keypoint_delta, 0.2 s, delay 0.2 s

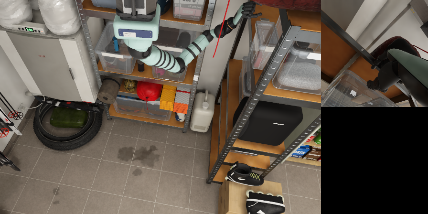R 538 738 1167, 92 -28 -28, -27 -96 8, 21, tips 15 21 125, 23 71 125, 5 44 74, -11 40 66, -27 38 60. Base. Camera 2341, 2 81 58, 100 -3 0

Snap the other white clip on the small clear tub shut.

R519513498502505500499496500t500500500i499500500m500500500r500500500 B500500500
